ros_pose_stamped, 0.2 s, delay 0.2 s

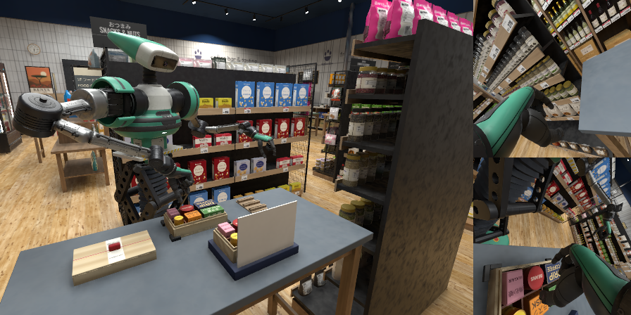R 294 -137 120, 29 12 -95, -30 95 3, 40, tips 15 9 124, 15 84 125, 7 43 74, -10 40 66, -21 39 59. L 444 415 186, 35 0 -94, -94 2 -35, 27, tips 15 -18 125, 15 -76 126, 6 -43 74, -10 -40 66, -21 -39 59. Base. Camera 892 -828 518, -45 85 -26, 88 47 1
right_pose: {position: {x: 0.2938, y: -0.1372, z: 0.1201}, orientation: {x: -0.145, y: 0.976, z: 0.040, w: 0.155}}
right_gripper: {position: 0.0398}
right_thumb: {thumb_x: 0.0145, thumb_y: 0.0089, thumb_z: 0.1243}
right_index: {index_x: 0.0148, index_y: 0.0841, index_z: 0.1254}
right_middle: {middle_x: 0.0066, middle_y: 0.0434, middle_z: 0.0737}
right_ring: {ring_x: -0.0103, ring_y: 0.0401, ring_z: 0.0659}
right_little: {little_x: -0.0214, little_y: 0.0394, little_z: 0.0594}
left_pose: {position: {x: 0.4442, y: 0.4153, z: 0.1861}, orientation: {x: -0.690, y: 0.702, z: -0.123, w: 0.128}}
left_gripper: {position: 0.0270}
left_thumb: {thumb_x: 0.0152, thumb_y: -0.0176, thumb_z: 0.1246}
left_index: {index_x: 0.0153, index_y: -0.0760, index_z: 0.1259}
left_middle: {middle_x: 0.0062, middle_y: -0.0431, middle_z: 0.0740}
left_ring: {ring_x: -0.0098, ring_y: -0.0403, ring_z: 0.0660}
left_little: {little_x: -0.0215, little_y: -0.0393, little_z: 0.0593}
base: {forward: 0.0000, left: 0.0000, turn_left: 0.000}

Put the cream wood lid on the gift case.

right_pose: {position: {x: 0.2938, y: -0.1372, z: 0.1218}, orientation: {x: -0.145, y: 0.977, z: 0.041, w: 0.154}}
right_gripper: {position: 0.0421}
right_thumb: {thumb_x: 0.0145, thumb_y: 0.0064, thumb_z: 0.1248}
right_index: {index_x: 0.0158, index_y: 0.0881, index_z: 0.1259}
right_middle: {middle_x: 0.0060, middle_y: 0.0439, middle_z: 0.0802}
right_ring: {ring_x: -0.0103, ring_y: 0.0398, ring_z: 0.0658}
right_little: {little_x: -0.0210, little_y: 0.0395, little_z: 0.0596}
left_pose: {position: {x: 0.4445, y: 0.4154, z: 0.1859}, orientation: {x: -0.690, y: 0.702, z: -0.123, w: 0.128}}
left_gripper: {position: 0.0273}
left_thumb: {thumb_x: 0.0153, thumb_y: -0.0172, thumb_z: 0.1246}
left_index: {index_x: 0.0153, index_y: -0.0757, index_z: 0.1259}
left_middle: {middle_x: 0.0062, middle_y: -0.0432, middle_z: 0.0742}
left_ring: {ring_x: -0.0098, ring_y: -0.0402, ring_z: 0.0656}
left_little: {little_x: -0.0213, little_y: -0.0393, little_z: 0.0593}
base: {forward: 0.0001, left: 0.0000, turn_left: 0.000}
